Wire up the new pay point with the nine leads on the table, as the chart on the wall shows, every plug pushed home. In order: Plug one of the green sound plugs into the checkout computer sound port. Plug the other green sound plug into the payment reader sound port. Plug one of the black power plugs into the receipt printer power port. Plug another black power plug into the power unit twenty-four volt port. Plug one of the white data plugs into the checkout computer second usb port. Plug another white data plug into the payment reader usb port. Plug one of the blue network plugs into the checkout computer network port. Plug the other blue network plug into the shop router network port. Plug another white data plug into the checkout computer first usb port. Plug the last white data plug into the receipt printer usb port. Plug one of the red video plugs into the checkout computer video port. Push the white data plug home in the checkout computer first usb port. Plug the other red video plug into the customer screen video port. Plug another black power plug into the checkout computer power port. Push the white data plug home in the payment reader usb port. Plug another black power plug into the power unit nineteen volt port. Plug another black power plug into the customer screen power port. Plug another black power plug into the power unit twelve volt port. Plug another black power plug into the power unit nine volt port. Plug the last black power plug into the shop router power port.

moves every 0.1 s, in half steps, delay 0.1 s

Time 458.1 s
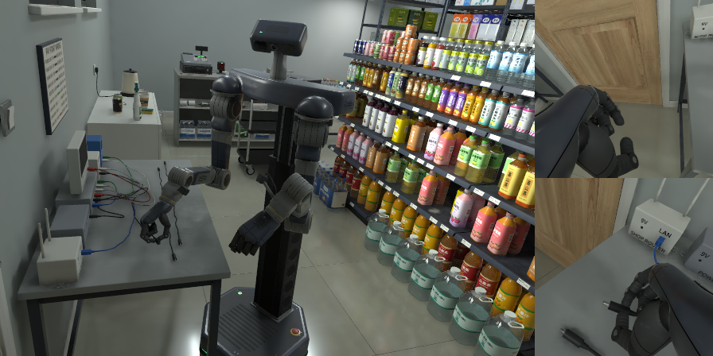C521 R426672524518593469413500450000t518535605i519556607m507545562r490543556l478541551e465650624 L499645482474594523566499575008t518470606i518436608m506456574r490460566l479460559e545649544

R472482525500534500500
R471482526501536498500
R470482525501536498500
R470482525502536501500
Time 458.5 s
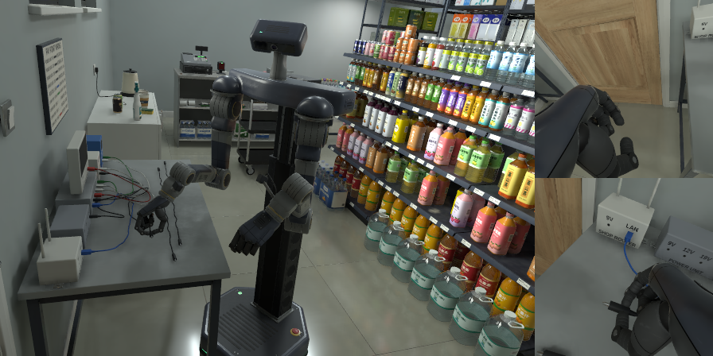C521 R419668529510593465403501475000t518535605i519556607m507545562r490543556l478541551e464650623 L499645482474594523566499575008t518470606i518436608m506456574r490460566l479460559e545649544

R471484526502536501500
R471486526501534498500
R470488525501534498500
R470494525501536498500
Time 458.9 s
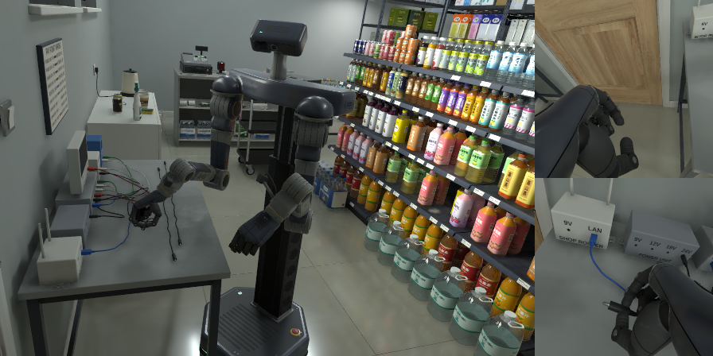C521 R412665534501594465400501502000t518535605i519556607m507545562r490543556l478541551e463650620 L499645482474594523566499575008t518470606i518436608m506456574r490460566l479460559e545649544

R470498525502536501500
R469498527502534501500
R470498528501534498500
R469498527501536498500
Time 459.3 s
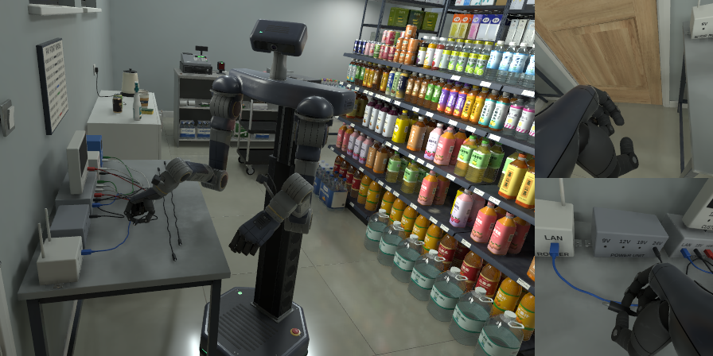C521 R405665540492594467404502528000t518535605i519556607m507545562r490543556l478541551e462649617 L499645482474594523566499575008t518470606i518436608m506456574r490460566l479460559e545649544

R469500527500536500500
R469502527500534500500
R469502527503534500500
R469502527503536500500
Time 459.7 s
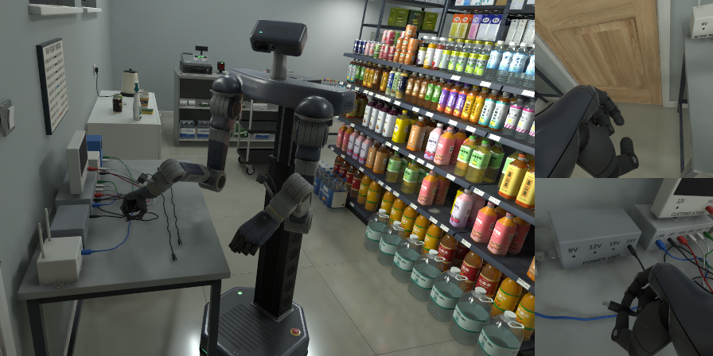C521 R398666545484594471415502553000t518535605i519556607m507545562r490543556l478541551e460648612 L499645482474594523566499575008t518470606i518436608m506456574r490460566l479460559e545649544

R470504525500536500500
R467504525500536500500
R467504525501534498500
R470504525501534498500
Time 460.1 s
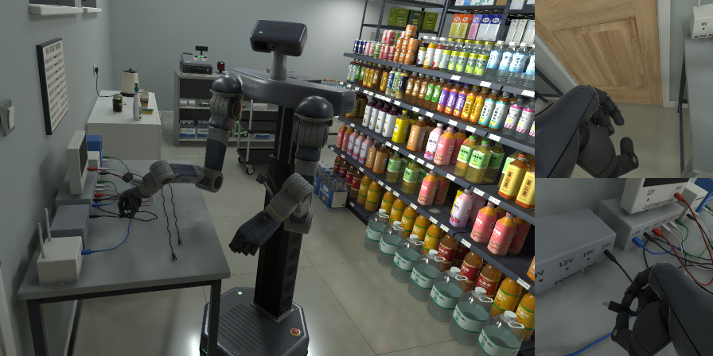C521 R390667551477594476432502574000t518535605i519556607m507545562r490543556l478541551e457646607 L499645482474594523566499575008t518470606i518436608m506456574r490460566l479460559e545649544

R472508522500536500500
R476512517502536501500
R480516510503534500500
R483520503501534498500
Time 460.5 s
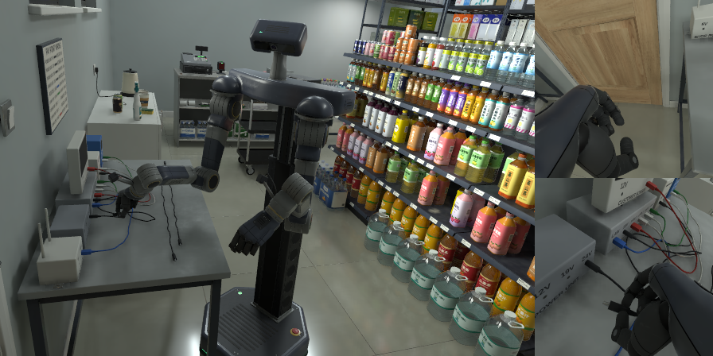C521 R384669555472595484455501589000t518535605i519556607m507545562r490543556l478541551e453643600 L499645482474594523566499575008t518470606i518436608m506456574r490460566l479460559e545649544

R487522498500536500500
R490522497500534500500
R494514498500520500500t502508496
hold
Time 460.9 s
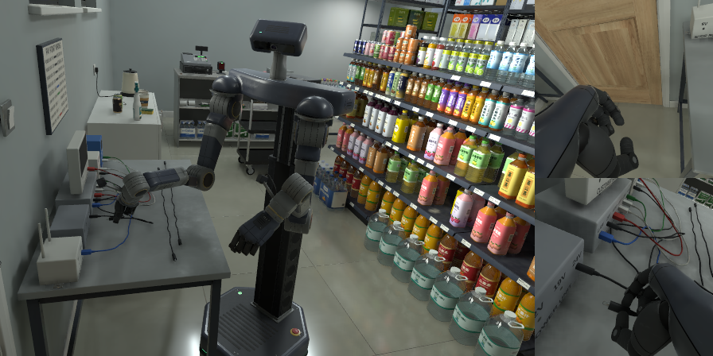C521 R382674554469595492476501597000t519535605i519556607m507545562r490543556l478541551e450639593 L499645482475594523566499575008t518470606i518436608m506456574r490460566l479460559e545649544

hold
hold
R479504495497496500500
R457508488497494500500
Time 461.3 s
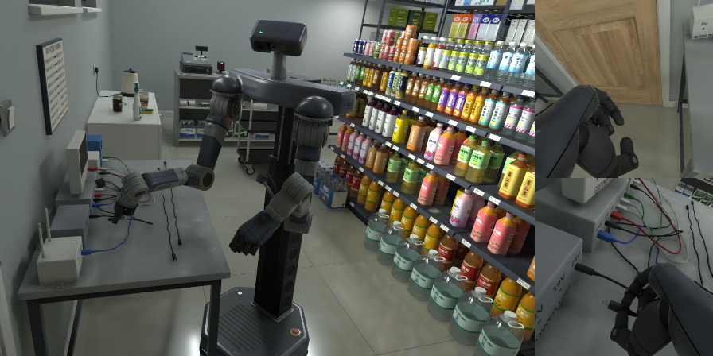C521 R380674553469595490475502597000t519535605i519556607m507545562r490543556l478541551e449639593 L499645482474594523566499575008t518470606i518436608m506456574r490460566l479460559e545649544

R454508489499494502500
R460504491499494502500t501510495i501491495
R469502492t501512494i501490494
R476500495t501508497i501493497
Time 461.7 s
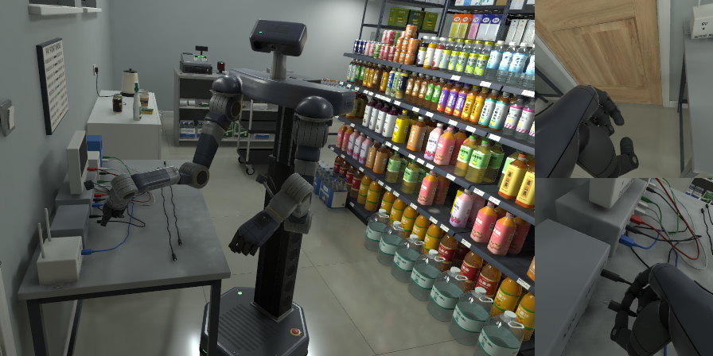C521 R371676551469595489471502596000t519535605i519556607m507545562r490543556l478541551e444635590 L499645482475594523566499575008t518470606i518436608m506456574r490460566l479460559e545649544

R487498498
hold
Rt500507496
hold
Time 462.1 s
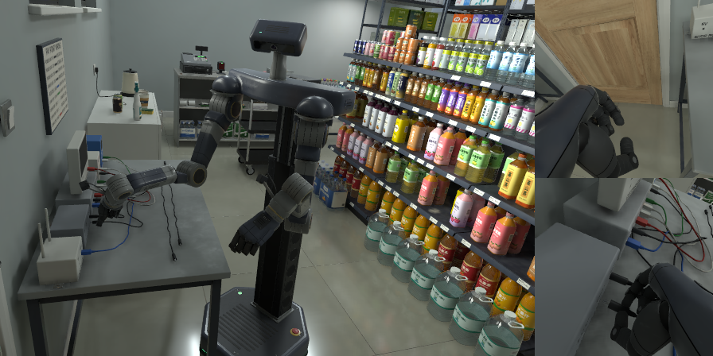C521 R369676550469594489471502596000t519536606i519556608m507545562r490543556l478541551e443634589 L499645482474594523566499575008t518470606i518436608m506456574r490460566l479460559e545649544

hold
R499498502500494503500
R497498500499488504500
R497498500
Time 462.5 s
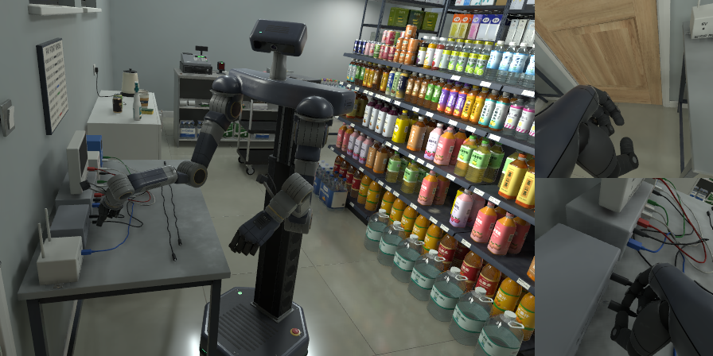C521 R369676550468594487467502594000t519535606i519556608m507545562r490543556l478541551e444635591 L499645482475594523566499575008t518470606i518436608m506456574r490460566l479460559e545649544

R497498500499498502500
R494500501
R494500501
R496498499
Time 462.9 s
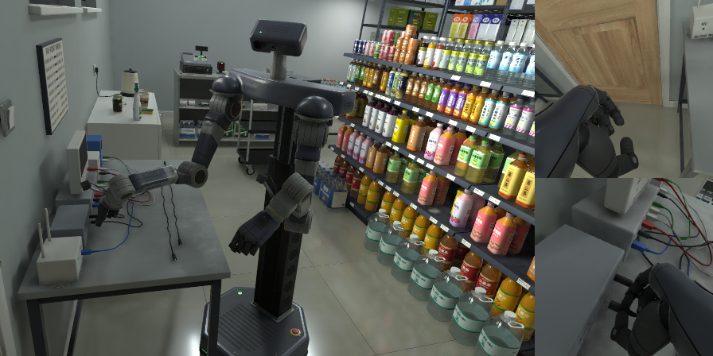C521 R368676550467594487466502594000t519535606i519556608m507545562r490543556l478541551e444635591 L499645482474594523566499575008t518470606i518436608m506456574r490460566l479460559e545649544

R494498498
R493498500
R491498499t501509495i502491494
Rt501511494i502489493
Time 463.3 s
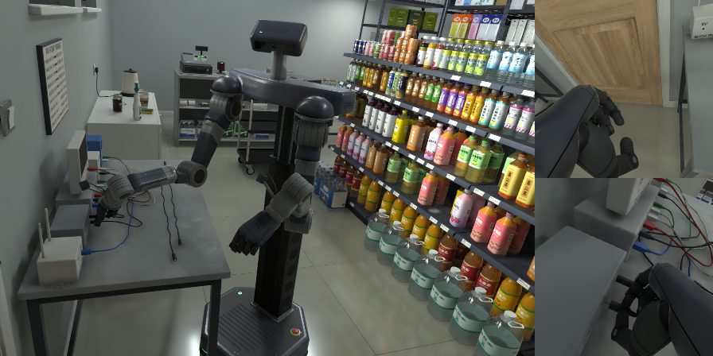C521 R367676549468594487466502594000t518536605i519556607m507545562r490543556l478541551e443634590 L499645482474594523566499575008t518470606i518436608m506456574r490460566l479460559e545649544

Rt502513493i503487492
Rt502515492i503486491
Rt502516491i503484490
Rt503520487i505481486
R491498499t504525483i506476481
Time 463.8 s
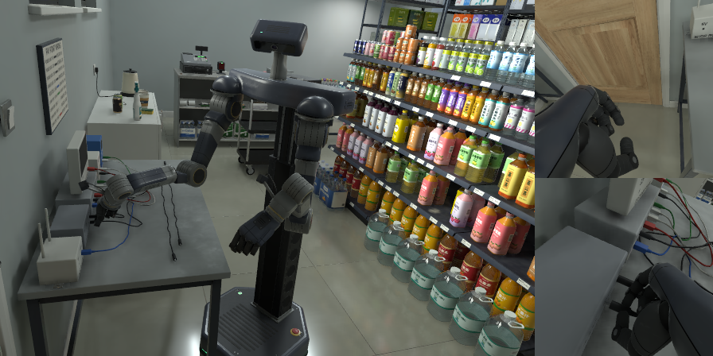C521 R367676549468594487467501594000t518536605i519557607m507545562r490543556l478541551e443634590 L499645482474594523566499575008t518470606i518436608m506456574r490460566l479460559e545649544

R488498496t504526482i506476480
R488498496t505527481i507474479
R486496495
R484496496
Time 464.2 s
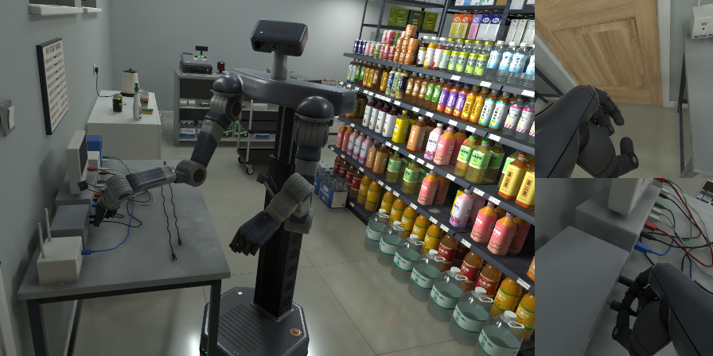C521 R366676549468594487467501594000t518537605i518557608m507545562r490543556l478541551e442634589 L499645482474594523566499575008t518470606i518436608m506456574r490460566l479460559e545649544

R482496494i507473478
R479496495t504526480
R481498496
hold
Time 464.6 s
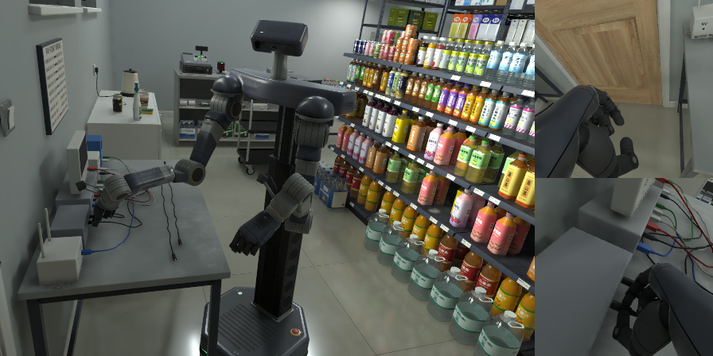C521 R365676548468594487467501594000t517538605i518557608m507545562r490543556l478541551e441632588 L499645482474594523566499575008t518470606i518436608m506456574r490460566l479460559e545649544

hold
hold
R494498501
R502498504
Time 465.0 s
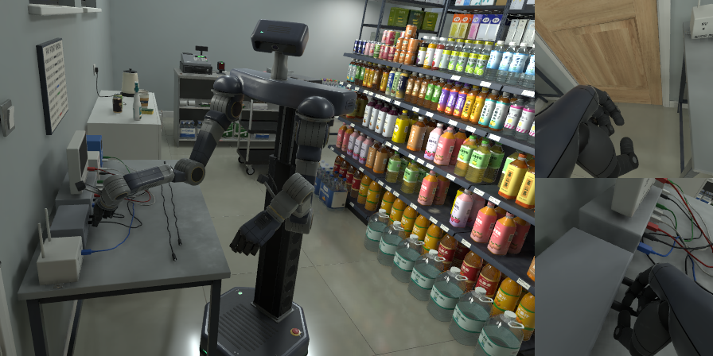C521 R365676548468594487467501594000t517538605i518557608m507545562r490543556l478541551e441633589 L499645482474594523566499575008t518470606i518436608m506456574r490460566l479460559e545649544

R506498505
R508498506
Rt504525481i506474479
Rt503521485i505477483l500501500
